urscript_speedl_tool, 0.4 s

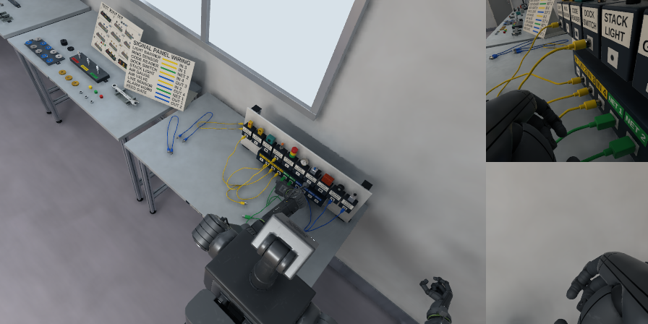R 762 1002 327, -21 26 94, 98 0 22, 14, tips 14 21 90, 15 58 92, 5 36 63, -8 34 55, -18 33 50. L 374 1301 843, 32 84 44, 80 1 -60, 13, tips 14 -21 90, 14 -58 92, 6 -36 62, -8 -33 55, -18 -33 49. Base. Camera 1390, 10 79 60, 99 -13 0

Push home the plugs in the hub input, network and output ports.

speedl(in_tool([0.000, 0.000, -0.001, 0.00, 0.00, 0.00]), a=5) # right
rq_move(211) # right
set_thumb([0.000, 0.000, 0.000]) # right
set_index([0.000, 0.000, 0.000]) # right
set_middle([0.000, 0.000, 0.000]) # right
set_ring([0.000, 0.000, 0.000]) # right
set_little([0.000, 0.000, 0.000]) # right
speedl(in_tool([0.018, -0.069, 0.022, -0.08, 0.04, 0.00]), a=5) # left
rq_move(233) # left
set_thumb([0.002, -0.013, -0.005]) # left
set_index([0.003, 0.013, -0.005]) # left
set_middle([0.000, 0.000, 0.000]) # left
set_ring([0.000, 0.000, 0.000]) # left
set_little([0.000, 0.000, 0.000]) # left
set_base([0.000, 0.000, 0.000])
